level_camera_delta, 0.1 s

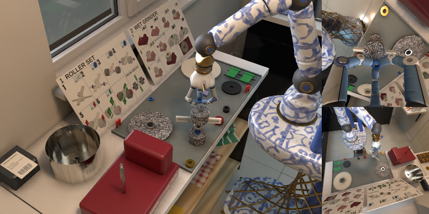R 155 890 1002, 1 100 -1, -88 1 47, 19, tips 0 -15 132, 16 9 132, -16 9 132. Base. Camera 1961, 1 67 74, 100 -1 0

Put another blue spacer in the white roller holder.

R502505497500500501485t500502499i495499497m505498498 B500500500
